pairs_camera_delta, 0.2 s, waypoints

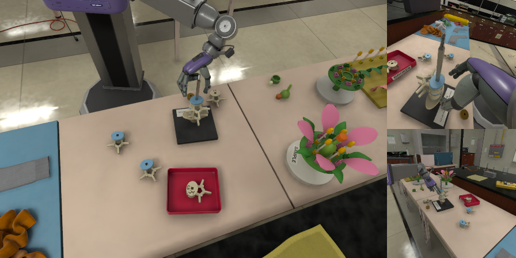R 5 -136 790, 2 81 58, -98 13 -14, 62, tips 15 9 122, 24 86 123, 6 87 123, -9 31 77, -18 31 69. Base. Camera 1551, 6 -51 -86

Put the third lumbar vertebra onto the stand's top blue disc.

position x=+11 y=-24 z=+47 rotation rx=+0.0 ry=+0.2 rz=+0.5 grip=+1 thumb thumb_x=+0 thumb_y=+1 thumb_z=+0 index index_x=+0 index_y=+0 index_z=+0 middle middle_x=+0 middle_y=+0 middle_z=+0 ring ring_x=-1 ring_y=+0 ring_z=+1 little little_x=+0 little_y=+1 little_z=+2 | base forward=+0 left=+0 turn_left=+0.0
